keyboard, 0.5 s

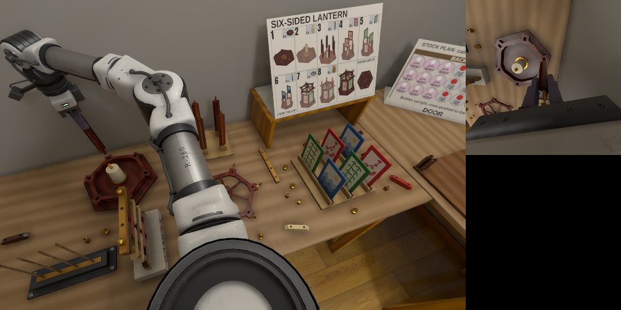R -456 460 481, 0 100 0, -60 0 80, 17. Base. Head 0 52. Camera 680, 0 79 62, 100 0 0

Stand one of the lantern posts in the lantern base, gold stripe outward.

> f4 x17
